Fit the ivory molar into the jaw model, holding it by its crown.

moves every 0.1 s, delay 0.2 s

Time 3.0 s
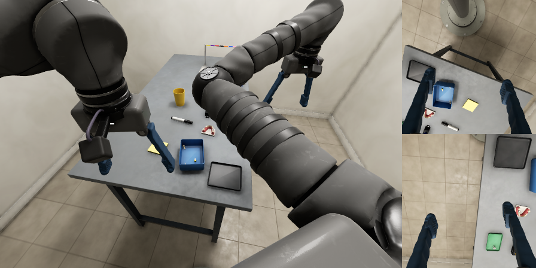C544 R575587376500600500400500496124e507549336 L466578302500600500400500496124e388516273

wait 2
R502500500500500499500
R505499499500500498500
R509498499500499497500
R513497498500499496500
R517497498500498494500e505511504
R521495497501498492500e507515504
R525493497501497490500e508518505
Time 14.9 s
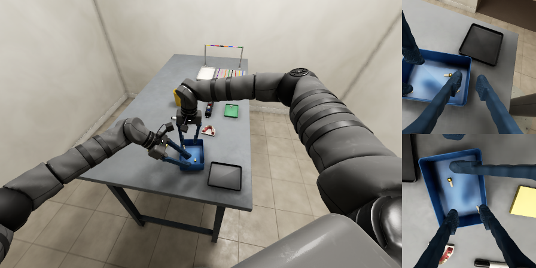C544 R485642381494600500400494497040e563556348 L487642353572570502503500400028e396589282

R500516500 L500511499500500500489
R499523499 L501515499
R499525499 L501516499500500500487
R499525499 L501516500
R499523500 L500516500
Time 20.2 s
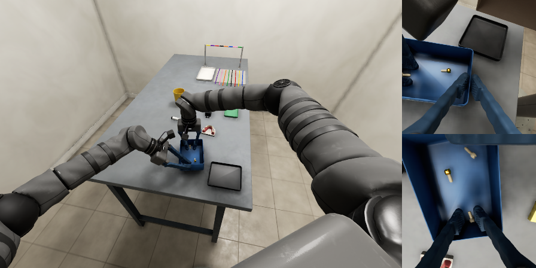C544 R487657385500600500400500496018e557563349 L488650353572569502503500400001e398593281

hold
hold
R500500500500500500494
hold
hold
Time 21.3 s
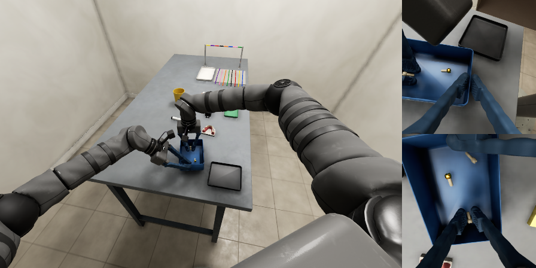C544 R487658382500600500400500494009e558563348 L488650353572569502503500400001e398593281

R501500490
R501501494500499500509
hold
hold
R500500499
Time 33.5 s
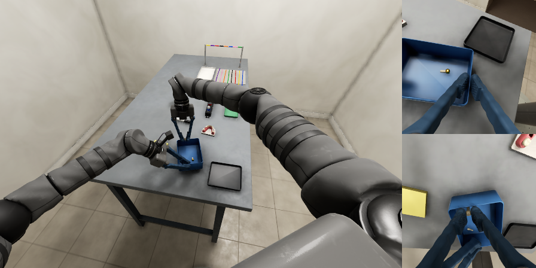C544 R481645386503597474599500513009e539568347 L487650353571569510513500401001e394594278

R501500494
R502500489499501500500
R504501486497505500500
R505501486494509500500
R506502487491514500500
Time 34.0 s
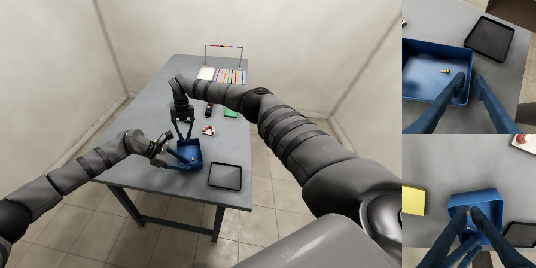C544 R481645384503596474599500512009e542569347 L487650353571569510513500401026e394594278

R507503488489517501500
R508503489488519501500
R508503489488520501500
R508503490487521501500
R508503491488520501500
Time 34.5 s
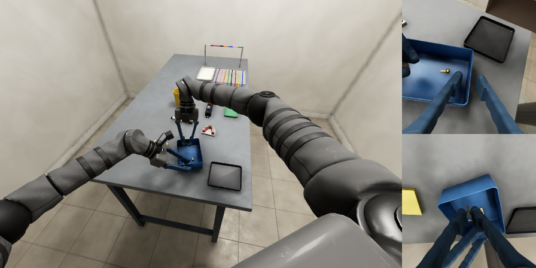C544 R484646378494592460599501489009e547572347 L487650353571569510513500401026e394594278

R505503493491514501500
R503502496
hold
R500500499499501500500
hold
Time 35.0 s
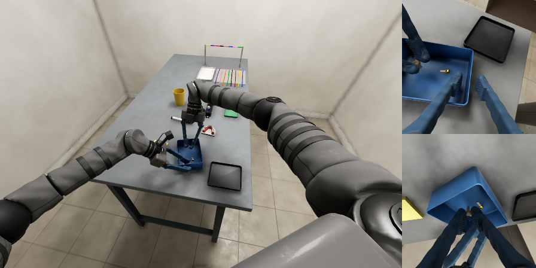C544 R486647376485587452596500471009e551576347 L486650353571569510513500401026e394594278

hold
R500505500503500499500 L495489495
R500510500505500498500 L490478490
R500514500 L481472482
R500515500503500499500 L475473474
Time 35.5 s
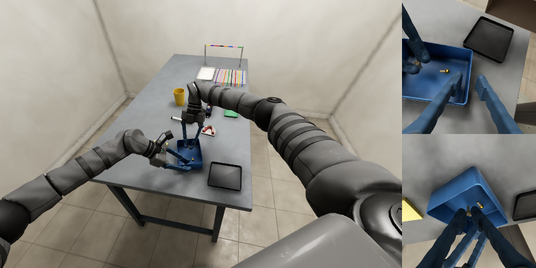C544 R486648376486588454596500470009e552576346 L485647352571569510513500401026e392593277

R500514500 L466478464
R500512500 L460482456
R500509500 L455485451
R500507500 L454487449
L453487448
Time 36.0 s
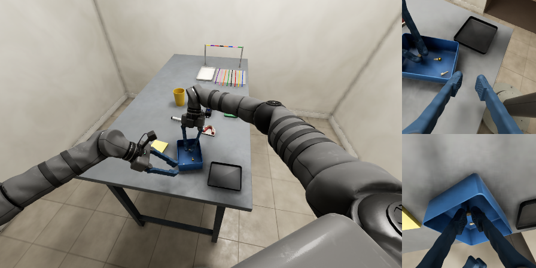C544 R486653376487589456595500470009e552578346 L474639340571570511514501401026e379589268

L453488447
L452488447
L452488447
L452488448
L452488448
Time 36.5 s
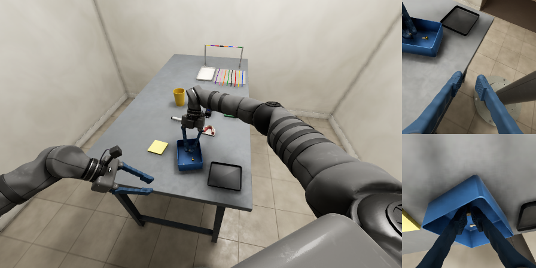C544 R486654376487589456595500470008e552579346 L452633317571569511514501401026e360583240

L452488448
R500502500 L455488451
L468491464
R500502500500500500508 L482495480
hold
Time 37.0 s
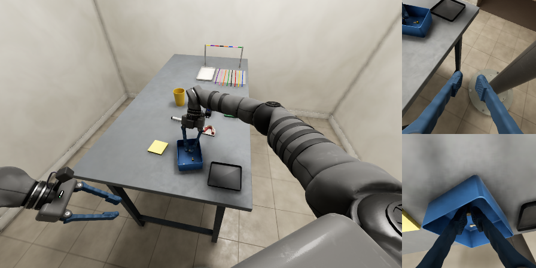C544 R486654376487589456595500470008e552579346 L434628297571569511514501401026e353574214

hold
hold
hold
hold
R500500500501500499500
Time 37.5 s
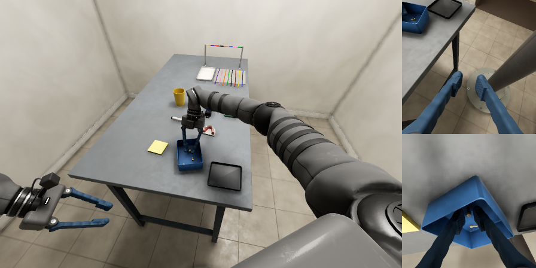C544 R486654376487589456595500470017e551579346 L432628295571569510513500401026e352573212

R500500501508500497500
R500501502515500495500
R501500503521500494500e526500499
R501500503523500494500
R501500503523500494500
R500500503524500493500
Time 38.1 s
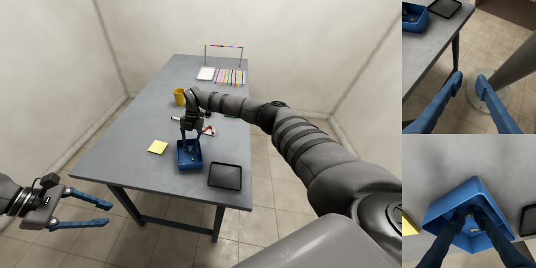C544 R486655377492596471595499470017e558579346 L432628295571569510513500401026e352573212

R500500503524500493500
R500499503524500493500
R501499503524500493500
R500499503524500493500
R500499502523500493500e493487504
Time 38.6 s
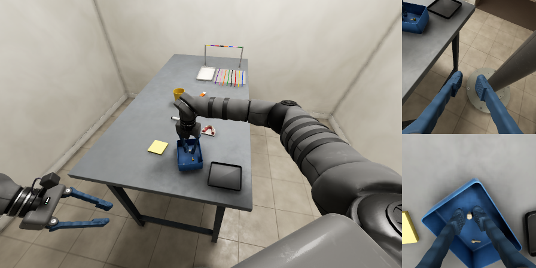C544 R486655378501600502595500470017e563577346 L432628295571569510513500401026e352573212

R500498502523500493500e487479506
R500497502524500492500e480472507
R500498502523500493500e475471506
R501498502516500495500e480478504
hold
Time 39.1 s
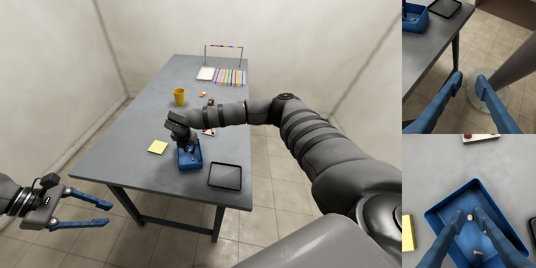C544 R487654379512592538595500470017e558569348 L432628295571569510513500401026e352573212

hold
R500500500501500499500
hold
hold
hold
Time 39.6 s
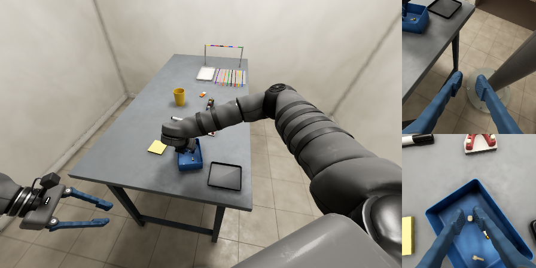C544 R487654379515587548595500470017e555566348 L432628295571569510513500401026e352573212

R501500500500501500500
R501501500500502500492e497495501
hold
hold
hold
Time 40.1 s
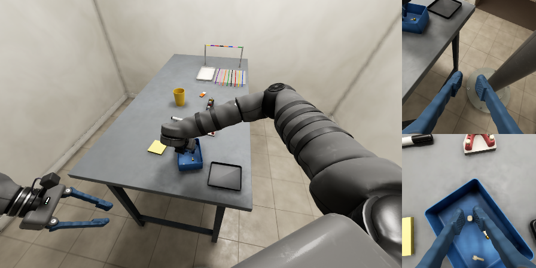C544 R487654379516586548595500469013e554565348 L432628295571569510513500401026e352573212

hold
hold
R500488500e500487501
R500476500e500475502
R500467501e501469502
R502466502499501500500
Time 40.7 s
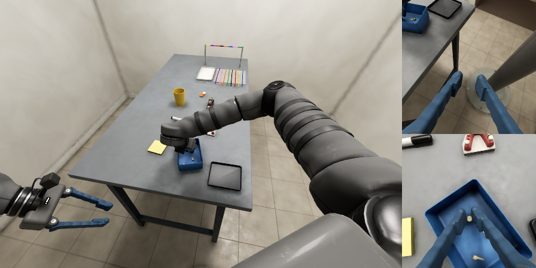C544 R487652379516586548595500469009e554564348 L432628295571569510513500401026e352573212

R507472511499503500500
R512479522500505500500
R518488535500508500500
R521495544500509500500
R524498549500511500500
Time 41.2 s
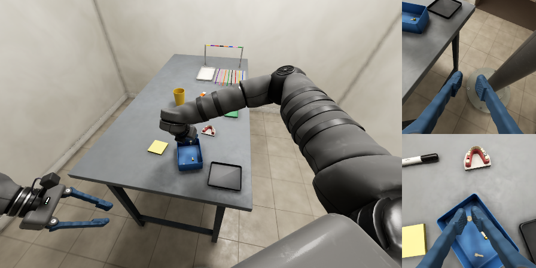C544 R490640385518587547593500464009e557554349 L432628295571569510513500401026e352573212

R525500551500511500500
R526500551501511500500
R525500550501511500500
R524501547501510500500
R521503542501509500500
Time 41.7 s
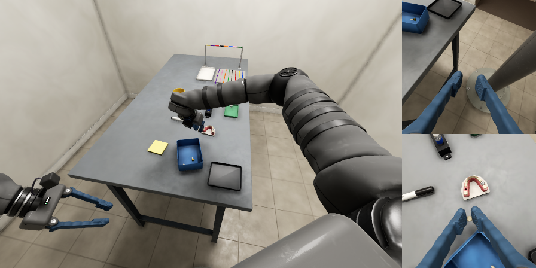C544 R500640405525587543587500450009e558556349 L432628295571569510513500401026e352573212

R516507532
R511511522501504500500
R506515512
R503516505
R501513502
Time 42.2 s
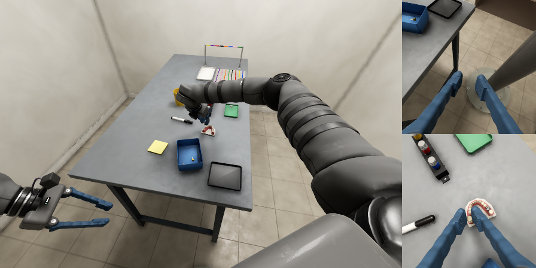C544 R506643418529587541582500442009e554560349 L432628295571569510513500401026e352573212

hold
hold
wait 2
R499503499
R499506499
R499507499
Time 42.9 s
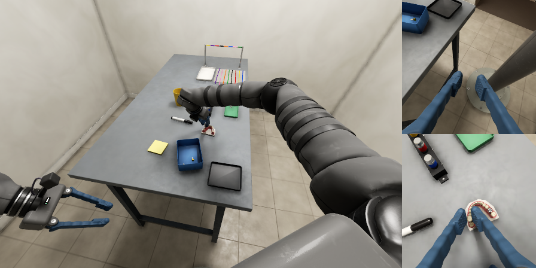C544 R506646419529586541582501442009e554562349 L432628295571569510513500401026e352573212

R500507500
R500506500
R500505500
R499504500
R499503500
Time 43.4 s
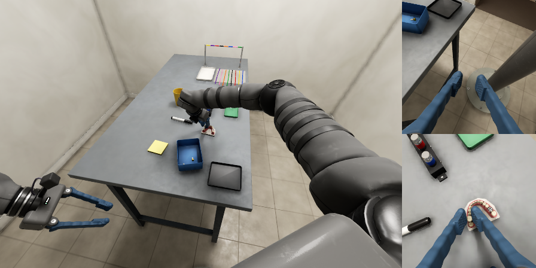C544 R506649418529586541582501442009e553564349 L432628295571569510513500401026e352573212

hold
R500501500
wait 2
R500502500
R500503500
R500505500
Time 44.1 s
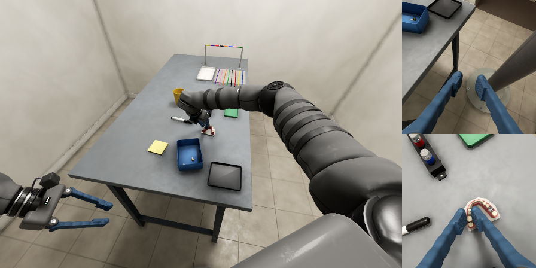C544 R506650418529586541582501442009e553564348 L432628295571569510513500401026e352573212

R500505500
R500505500
hold
hold
hold
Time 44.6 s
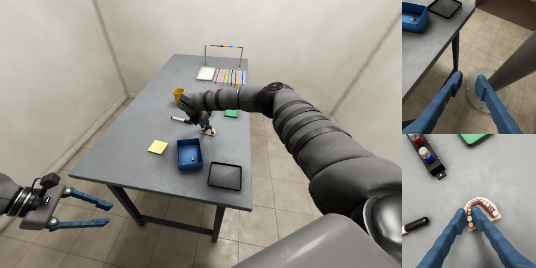C544 R506651418529586541582501442009e553565348 L432628295571569510513500401026e352573212

R500501500500500500513
hold
hold
hold
R501497500
R501491500
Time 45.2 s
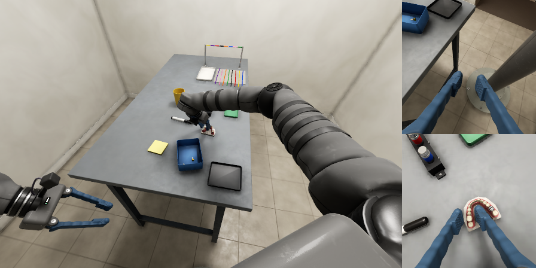C544 R506652418529586541582501442022e553565348 L432628295571569510513500401026e352573212

R503488499500501500500
R506489497
R509493495499502500500
R511497495
R510501495
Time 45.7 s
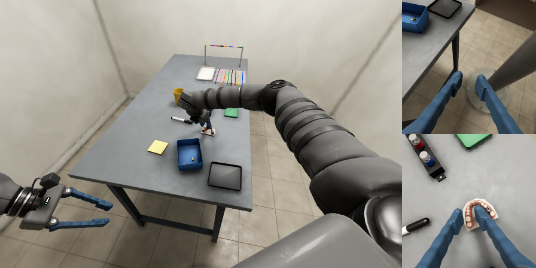C544 R508648418529586541581501442022e555563349 L432628295571569510513500401026e352573212

R507504497
R503506499
R502507499
R501508499
R501509499
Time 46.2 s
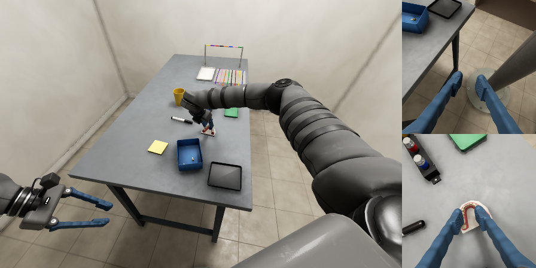C544 R510648417529587541581501441022e558563349 L432628295571569510513500401026e352573212

R501510499
R502511499
hold
R502508499
hold
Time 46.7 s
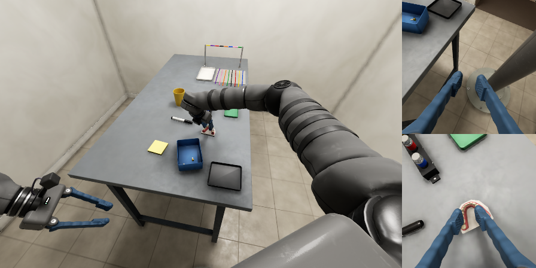C544 R510650417529587541581501441022e557564349 L432628295571569510513500401026e352573213

hold
R502503500
R500499500
R496498503
R491498506
R489500507
R490504506
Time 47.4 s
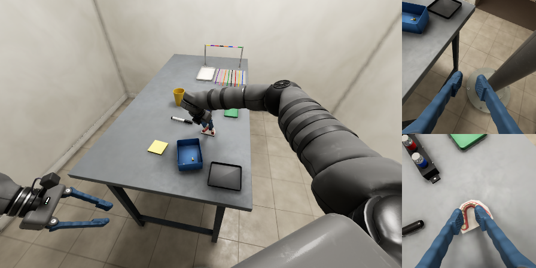C544 R510650417529587540581500441022e557564348 L432628295571569510513500401026e352573212

R495508504
R497509502
R499508500
R500504500
hold
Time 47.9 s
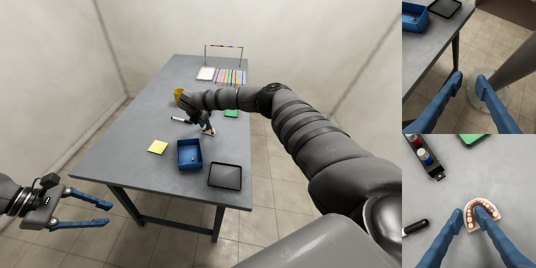C544 R506652419529587540581500441022e552566348 L432628295571569510513500401026e352573212

R500500500500500500487
hold
hold
hold
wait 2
R500500500500500500497
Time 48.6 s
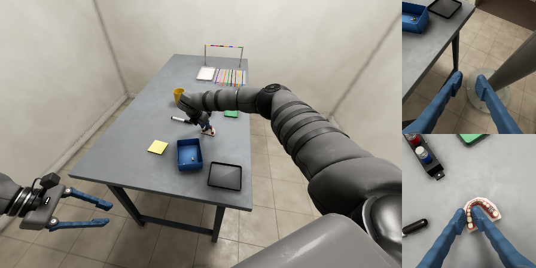C544 R506653419529587540581500441009e552566348 L432628295571569510513500401026e352573212

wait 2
R500499500
R500498500
hold
R500498500
R500498500
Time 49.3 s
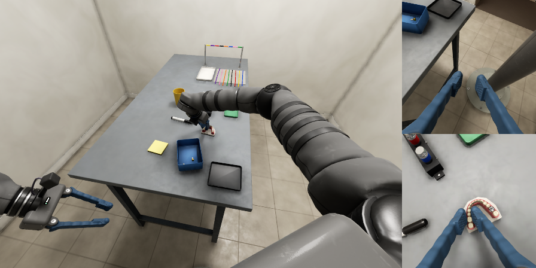C544 R506652419529587540581500441008e552566348 L432628295571569510513500401026e352573212

hold
hold
hold
R500501500
R500503500500500500517
hold
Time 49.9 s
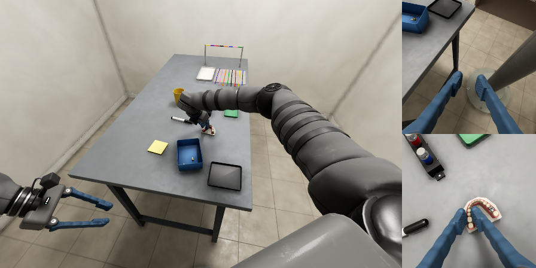C544 R506652419529587540581500441008e552566348 L432628295571569510513500401026e352573212

hold
hold
hold
hold
R500499500
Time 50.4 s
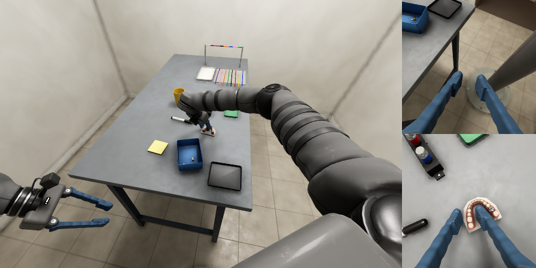C544 R506652419529587540581500441025e552566348 L432628295571569510513500401026e352573212

R500491500
R501481499500500500504
R502472495
R504468488500500500514
R506463480
R508460473500500500524
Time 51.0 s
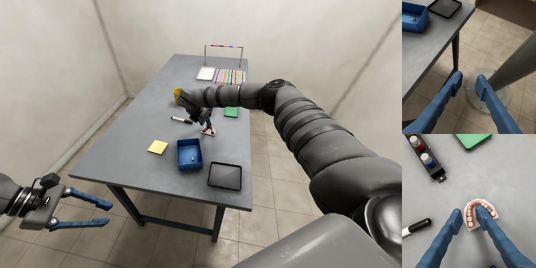C544 R507646418529587540581500441025e553563349 L432628295571569510513500401026e352573212

R510458468
R510459467
R508470475499501499500
hold
hold
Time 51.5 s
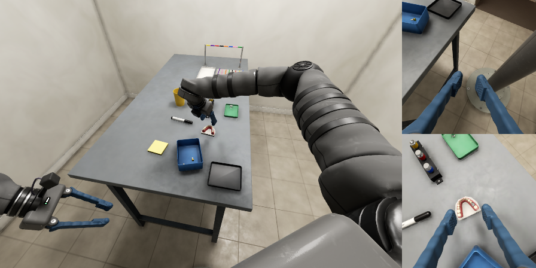C544 R510629406529586541581501441049e566549348 L432628295571569510513500401026e352573212

hold
hold
hold
hold
hold
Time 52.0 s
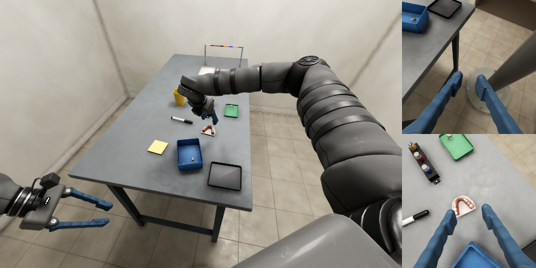C544 R511627405530587540580500440049e566548348 L432628295571569510513500401026e352573212

hold
hold
hold
hold
hold
